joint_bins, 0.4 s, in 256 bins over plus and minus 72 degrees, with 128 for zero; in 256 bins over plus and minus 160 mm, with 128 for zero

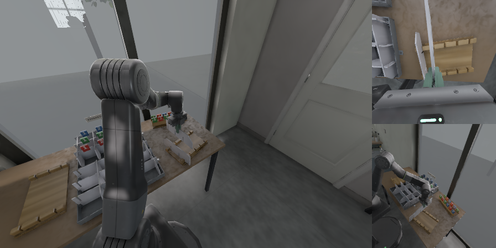R joints 55 39 76 0 66 -49, 315 -478 178, -1 0 -100, -11 -99 0, 4. Torso joints 448. Base. Head -49 38. Camera -112 -67 701, 52 -59 -62, -75 -66 0

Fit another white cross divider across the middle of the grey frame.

111 115 148 127 121 149 0 128 128 128 128 128 128
